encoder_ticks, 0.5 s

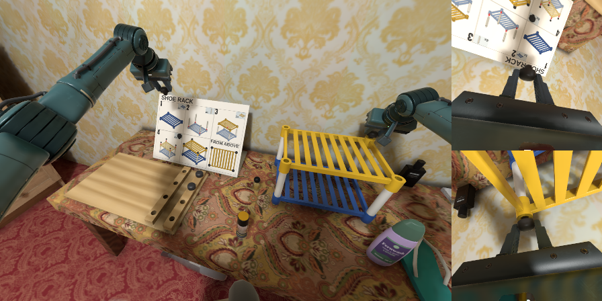R joints 80 44 -71 51 59 -59 29, 710 -472 225, 61 -21 -76, 35 94 1, 30. L joints 90 22 -56 42 54 -73 13, 754 278 347, 64 -1 -77, 1 100 0, 30. Torso joints 120. Base. Camera 116 7 562, 80 6 -60, 8 -100 0
2963,2552,1239,2624,2721,1382,2383,30,3068,2302,1413,2525,2662,1219,2200,30,120,0,0,2048

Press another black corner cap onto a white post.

2955,2551,1240,2622,2719,1390,2385,0,3068,2302,1413,2525,2662,1219,2200,0,120,0,0,2048
